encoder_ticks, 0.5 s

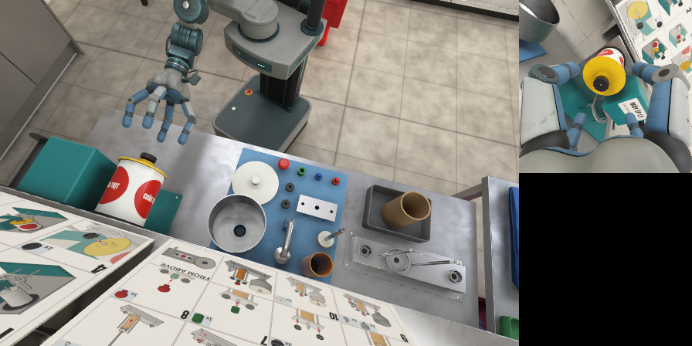R joints 86 -116 28 108 12 -33 87, 647 91 263, 92 32 -23, 37 -91 20, 119, tips 0 -69 157, 69 0 157, 0 69 158, -70 0 157. Torso joints 540. Base. Camera 783 501 850, -31 -20 -93, -58 82 2
3028,732,2370,3280,2184,1677,3041,119,0,-69,157,69,0,157,0,69,158,-70,0,157,540,0,0,2048

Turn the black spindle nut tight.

2967,794,2169,3241,2137,2154,2874,119,0,-69,157,70,0,157,0,69,158,-70,0,157,540,0,0,2048
